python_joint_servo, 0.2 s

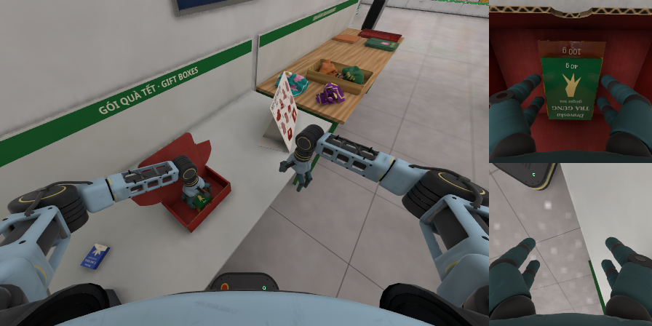R joints 62 42 -78 88 70 -83 14, 502 -203 135, -1 0 -100, 86 51 -1, 95, tips 19 -55 131, 19 56 131, -19 56 131, -19 -56 131. L joints 55 42 -87 87 64 -69 10, 462 206 38, 1 0 -100, -78 62 0, 81, tips 19 49 131, 19 -48 131, -19 -48 131, -19 48 131. Torso joints 817. Base. Head 0 52. Camera 130 0 710, 61 0 -79, 0 -100 0
right.servo_j([1.086, 0.728, -1.359, 1.533, 1.223, -1.441, 0.249])
right.gripper.move(0.095)
right.move_thumb(0.019, -0.055, 0.131)
right.move_index(0.019, 0.056, 0.131)
right.move_middle(-0.019, 0.056, 0.131)
right.move_ring(-0.019, -0.056, 0.131)
left.servo_j([0.968, 0.734, -1.520, 1.511, 1.119, -1.197, 0.183])
left.gripper.move(0.081)
left.move_thumb(0.019, 0.049, 0.131)
left.move_index(0.019, -0.048, 0.131)
left.move_middle(-0.019, -0.048, 0.131)
left.move_ring(-0.019, 0.048, 0.131)
torso.move(0.817)
base.move(0.000, 0.000, 0.000)
head.move(0.000, 0.907)

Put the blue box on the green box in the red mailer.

right.servo_j([1.086, 0.729, -1.359, 1.534, 1.223, -1.441, 0.250])
right.move_index(0.019, 0.057, 0.131)
right.move_middle(-0.019, 0.057, 0.131)
right.move_ring(-0.019, -0.057, 0.131)
left.servo_j([1.003, 0.772, -1.505, 1.587, 1.139, -1.249, 0.203])
left.move_index(0.019, -0.049, 0.131)
left.move_middle(-0.019, -0.049, 0.131)
left.move_ring(-0.019, 0.049, 0.131)
head.move(-0.002, 0.907)
